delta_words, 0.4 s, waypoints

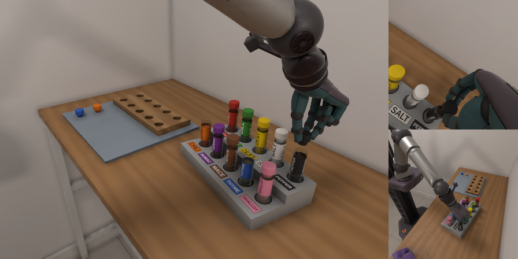R 225 269 482, 0 100 0, 83 0 55, 19, tips 15 28 124, 23 62 125, 6 62 125, -10 43 56, -22 42 50. Base. Camera 435, 1 48 88, 100 -2 0

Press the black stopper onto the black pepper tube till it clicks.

R right 2 down 3 near 1 tipaway 0 close 15t503521493i498486495m500492497r500499500l500500500
